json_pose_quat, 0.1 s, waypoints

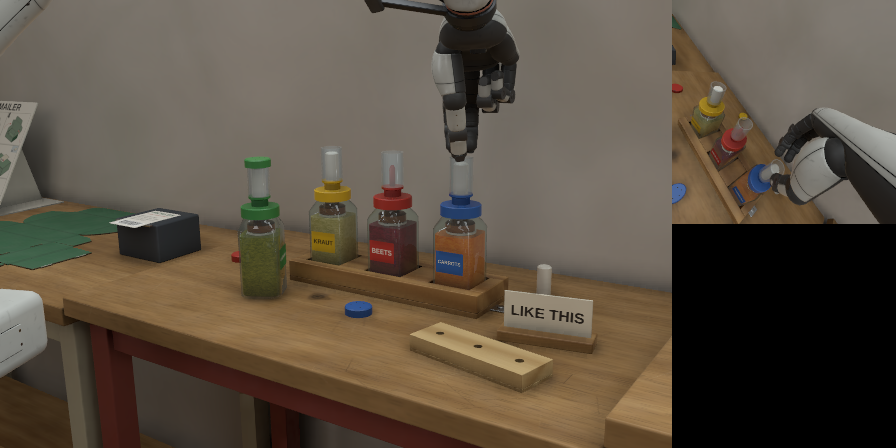R 528 -562 238, 6 -2 -100, 100 5 6, 30, tips 21 41 176, 34 92 178, 9 93 178, -14 59 85, -31 57 77. Base. Camera -568 -695 393, 93 27 -24, 27 -96 -3
{"arm": {"position": [0.528, -0.562, 0.238], "rotation": [0.029, 0.690, 0.723, 0.015], "gripper": 0.030, "thumb": [0.021, 0.041, 0.176], "index": [0.034, 0.092, 0.178], "middle": [0.009, 0.093, 0.178], "ring": [-0.014, 0.059, 0.085], "little": [-0.031, 0.057, 0.077]}, "base": [0.000, 0.000, 0.000]}

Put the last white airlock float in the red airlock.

{"arm": {"position": [0.530, -0.565, 0.243], "middle": [0.009, 0.092, 0.178], "ring": [-0.014, 0.060, 0.090], "little": [-0.030, 0.057, 0.081]}}
